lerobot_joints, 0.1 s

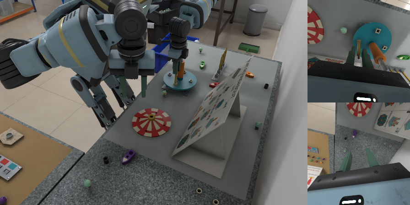R joints 147 75 -99 110 -73 110 -81, 399 -416 1130, -1 0 -100, 89 47 -1, 42. L joints 123 17 -105 121 -89 75 -77, 348 26 926, 1 0 -100, 0 100 0, 20. Torso joints 435. Base. Camera 687 -847 1549, -35 66 -66, 88 47 0
{"right_j1.pos": 147.2, "right_j2.pos": 74.9, "right_j3.pos": -99.1, "right_j4.pos": 109.5, "right_j5.pos": -72.8, "right_j6.pos": 109.5, "right_j7.pos": -80.8, "right_grip.pos": 38, "left_j1.pos": 122.9, "left_j2.pos": 17.0, "left_j3.pos": -105.3, "left_j4.pos": 120.6, "left_j5.pos": -89.1, "left_j6.pos": 74.9, "left_j7.pos": -77.5, "left_grip.pos": 18, "t1.pos": 434.6, "forward.pos": 0.0, "left.pos": 0.0, "turn_left.pos": 0.0}

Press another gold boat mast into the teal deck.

{"right_j1.pos": 147.2, "right_j2.pos": 74.9, "right_j3.pos": -99.1, "right_j4.pos": 109.5, "right_j5.pos": -72.8, "right_j6.pos": 109.5, "right_j7.pos": -80.8, "right_grip.pos": 38, "left_j1.pos": 124.3, "left_j2.pos": 17.4, "left_j3.pos": -103.5, "left_j4.pos": 120.9, "left_j5.pos": -86.8, "left_j6.pos": 76.1, "left_j7.pos": -78.0, "left_grip.pos": 18, "t1.pos": 434.6, "forward.pos": -0.1, "left.pos": -0.2, "turn_left.pos": 0.0}
